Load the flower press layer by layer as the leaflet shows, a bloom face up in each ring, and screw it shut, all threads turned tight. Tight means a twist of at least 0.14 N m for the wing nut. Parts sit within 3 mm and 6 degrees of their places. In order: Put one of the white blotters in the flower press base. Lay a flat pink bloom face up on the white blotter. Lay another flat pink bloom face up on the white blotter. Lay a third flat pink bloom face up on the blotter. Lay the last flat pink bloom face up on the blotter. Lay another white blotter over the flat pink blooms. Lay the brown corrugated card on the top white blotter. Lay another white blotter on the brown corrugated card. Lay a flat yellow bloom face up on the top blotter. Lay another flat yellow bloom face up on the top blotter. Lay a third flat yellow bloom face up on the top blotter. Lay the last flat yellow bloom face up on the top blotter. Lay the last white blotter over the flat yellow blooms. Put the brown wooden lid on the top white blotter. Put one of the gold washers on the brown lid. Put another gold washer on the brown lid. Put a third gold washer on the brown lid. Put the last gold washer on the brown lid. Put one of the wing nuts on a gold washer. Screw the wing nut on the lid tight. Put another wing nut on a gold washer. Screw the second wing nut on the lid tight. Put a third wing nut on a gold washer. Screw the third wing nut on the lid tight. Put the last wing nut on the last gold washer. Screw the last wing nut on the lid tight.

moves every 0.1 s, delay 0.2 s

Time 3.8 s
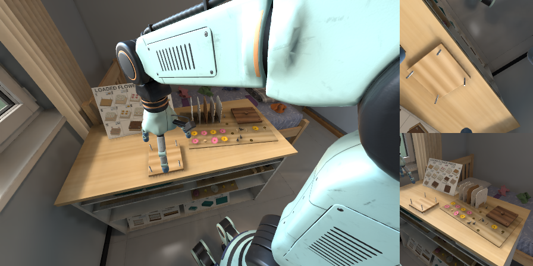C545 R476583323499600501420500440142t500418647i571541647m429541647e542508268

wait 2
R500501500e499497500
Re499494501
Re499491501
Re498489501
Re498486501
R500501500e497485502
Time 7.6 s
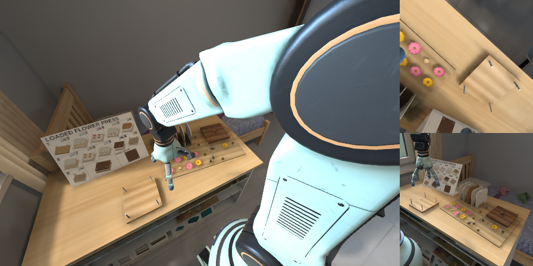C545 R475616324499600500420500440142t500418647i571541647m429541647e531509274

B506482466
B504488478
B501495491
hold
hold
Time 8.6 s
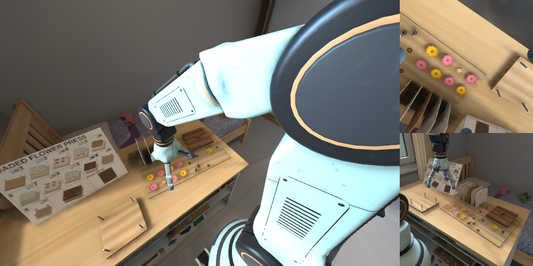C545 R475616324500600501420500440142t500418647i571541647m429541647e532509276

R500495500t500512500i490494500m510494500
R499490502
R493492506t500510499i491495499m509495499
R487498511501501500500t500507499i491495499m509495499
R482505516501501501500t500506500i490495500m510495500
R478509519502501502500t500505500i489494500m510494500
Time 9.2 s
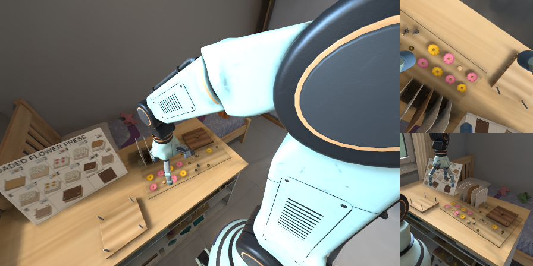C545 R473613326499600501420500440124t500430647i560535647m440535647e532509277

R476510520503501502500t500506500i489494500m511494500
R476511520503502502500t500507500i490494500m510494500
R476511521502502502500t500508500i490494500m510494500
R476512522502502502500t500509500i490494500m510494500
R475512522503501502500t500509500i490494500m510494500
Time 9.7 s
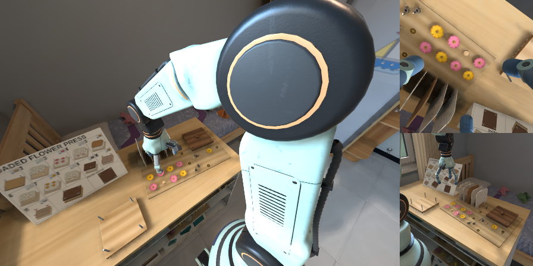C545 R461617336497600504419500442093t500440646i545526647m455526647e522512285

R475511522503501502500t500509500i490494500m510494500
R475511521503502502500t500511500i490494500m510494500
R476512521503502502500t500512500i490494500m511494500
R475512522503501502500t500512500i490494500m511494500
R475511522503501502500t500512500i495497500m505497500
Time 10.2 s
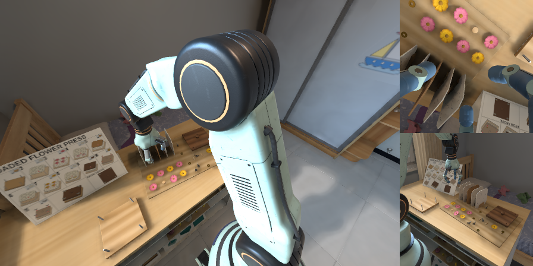C545 R448623348495600508417500444061t500455647i530517647m470517647e510519295

R475511521503502502500t500512500i496497500m504498500
R475512521503502502500t500503500i498499499m502499499
R476512522503502502500t500505498i489494496m511494496
R476512522503502502500t500505500i499500500m501499500
R475511522503501502500t500507498i494497497m506496497
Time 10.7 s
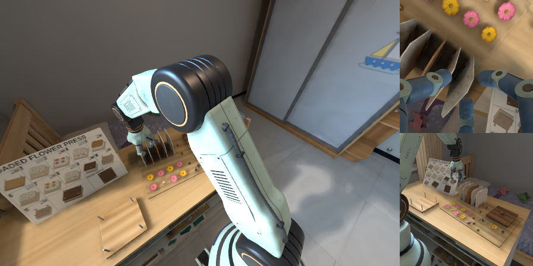C545 R433630360492599513415500447035t500472647i521512647m479512647e498528304

R475511521503501502500t500513495i487493493m513492493
R477511520503502502500t500500501i503502502m496502502
R479510518503502502500
R482508515502501502500
R486507512502500502500
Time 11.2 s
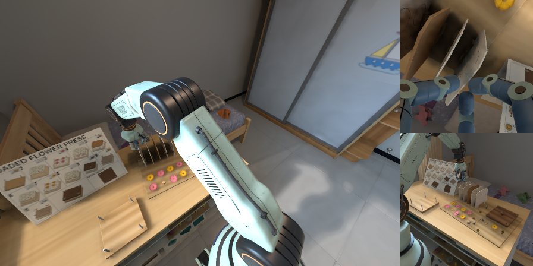C545 R420636372490598518414500450011t500483643i510506642m490505642e489541311

R490505510m499501500
R493503507501501501500i501500500
R496502504
hold
hold
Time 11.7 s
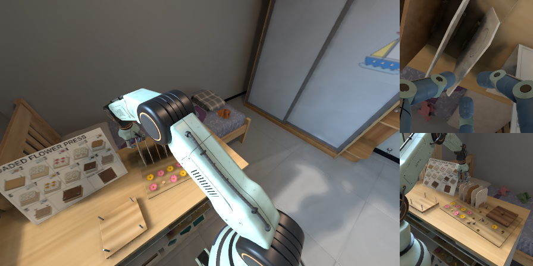C545 R413639378488597520413500451029t500477647i519511647m481511647e484549315

hold
hold
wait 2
R500508501t500505500i495497500m504497500
R499516502
R500518502t500505500m504498500
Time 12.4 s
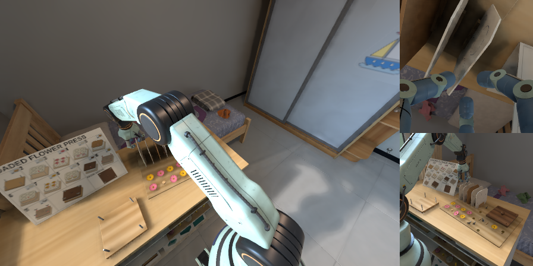C545 R412640379488597521413500451029t500477647i519511647m481511647e483549315

R500515501501500500500t500505498i493496497m507497497
R500509500t500501500i499499500m501500500
R500503499i501500500
hold
Rt500504500i496498500m503498500
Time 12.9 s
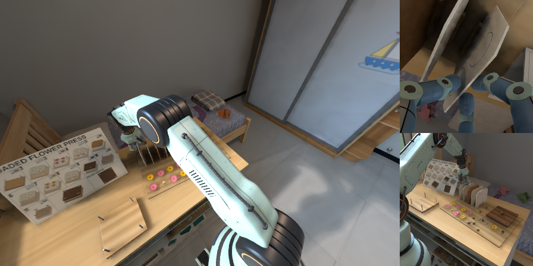C545 R412647379488597522413500451015t500484646i513507646m487508646e482552316

Rt500505500i496498500
Rt500505500i496498500m504497500
Rt500505500i496498500m504498500
Rt500505500i496498500m504498500
Rt500501500i496497500m504498500
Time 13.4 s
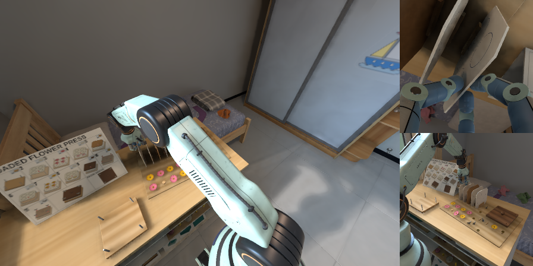C545 R412647379488597522413500451008t500488647i510506646m489506646e482552316

Rt500499500i501500500m504497500
Rt500499499i501500499m505496499
Rt500507497i493496496m505496497
Rt500516492i481489488m516490488
Rt500524485i472484478m525485477
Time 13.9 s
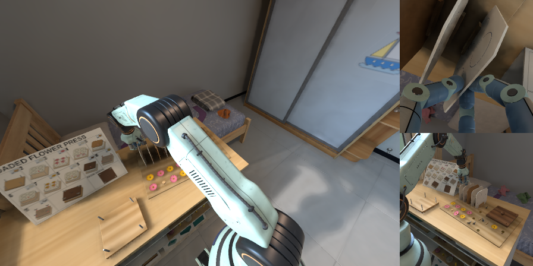C545 R412647379488597522413500451004t500488647i509505647m494504647e482552316

Rt500525484i471482475m528483474
Ri472483475
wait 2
R500488500
R500475499
R501465491501499499500
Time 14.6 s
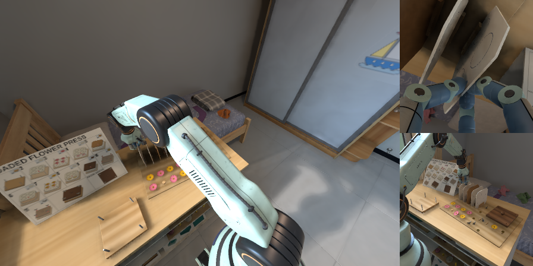C545 R412647379488597522413500451000t500491646i505504645m495504646e482552316

R502462479505496499500
R504475461513488497500
R507490446520481495500
R508500442522479494500
R507504444521480494500
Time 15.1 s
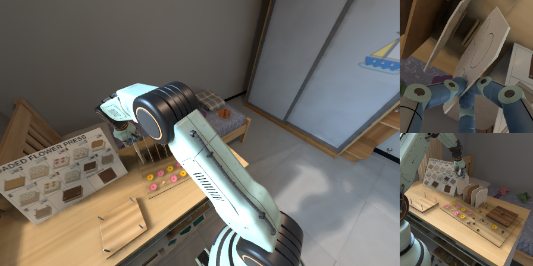C545 R413631370488595530417507444000t500491646i505504645m495504646e487539306

R506508450519481494500
R506511453519481495500
R507514451520481495500
R507517448521480494500
R506518446522478494500
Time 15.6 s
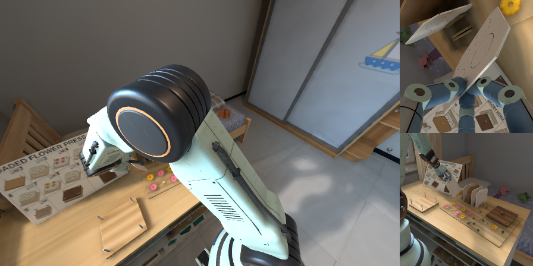C545 R417634342479578559445540427000t500491646i505504645m495504646e491526287

R507520444524477495500
R507520444524477496500
R507520445523477495500
R507520445524478494500
R508521445524478495500
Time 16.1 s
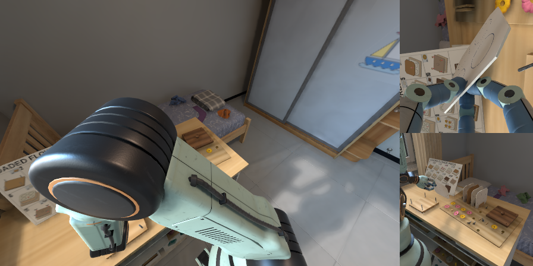C545 R420643311457552574480575437000t500491646i505504645m495504646e480532272

R507520448523478495500
R507519455521480495500
R505519470516485496500
R502518486510490498500
R501512496505495499500
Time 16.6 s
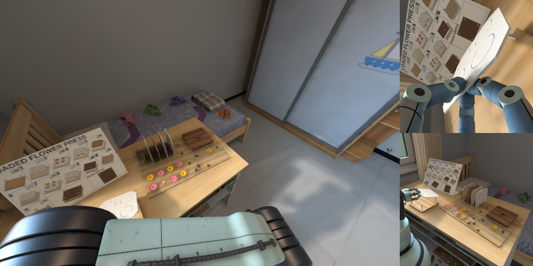C545 R424653282431526568509596472000t500491646i505504645m495504646e465551249

hold
hold
hold
R498502496
R497505493500501500500
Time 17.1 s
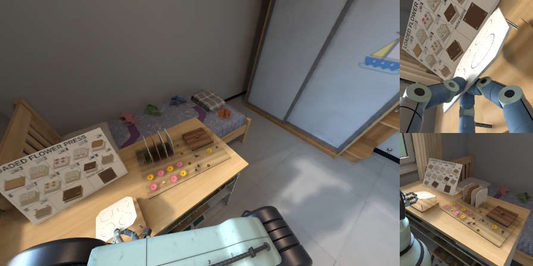C545 R424659278425521563513598483000t500491646i505504645m495504646e461560245

R498512495
R500518498
R500520500
R500521501
R500519500
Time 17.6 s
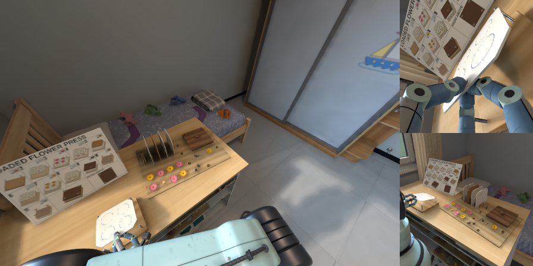C545 R424663276426521564513598482000t500491646i505504645m495504646e459565243

R500515500
R501512500
R501510500
R500506500
hold
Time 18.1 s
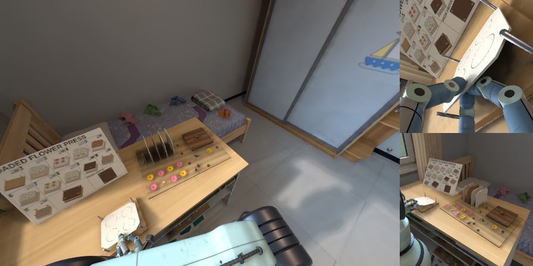C545 R424673276426521564513598483000t500491646i505504645m495504646e456575242

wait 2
Rt500513493i485491489m515491489
Rt500500499i499500500m501500500
Rt500498500i502501500m498501500
Rt500496500i503502500m497502500
Rt500495500i505502500m495502500
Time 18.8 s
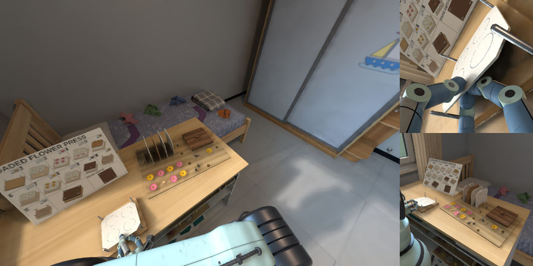C545 R424674276426521564513598483000t500490646i506505646m494504646e455576241

Rt500495500i505502500m495502500
Rt500498500i504501501
Ri503501501m497501500
R502500497
R506501492
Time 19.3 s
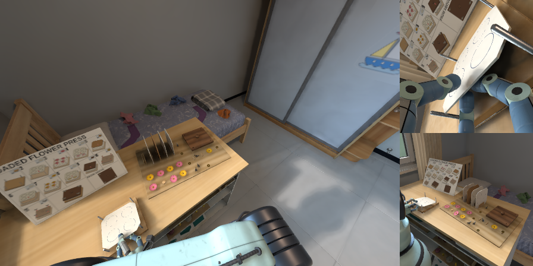C545 R424674276426521564513598482013t500484646i511507646m489507646e455576241

R507502489
R505503491
R504504494
R504504495
R504503495
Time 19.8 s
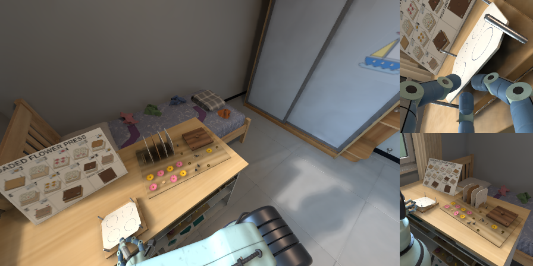C545 R426675272426521564513598482015t500484646i513508647m487508646e456577237

R505501493
R505491494
R506476497
R508471499
R510475499
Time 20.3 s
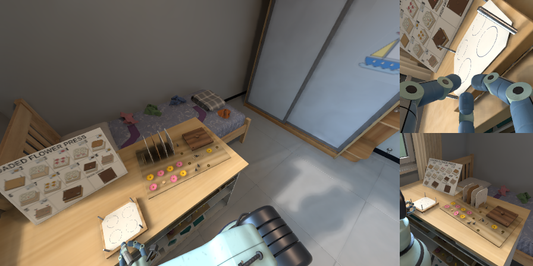C545 R429675269426521564513598482015t500484646i513508647m487508646e458577233

R508484499
R504494500
R501499500
hold
hold
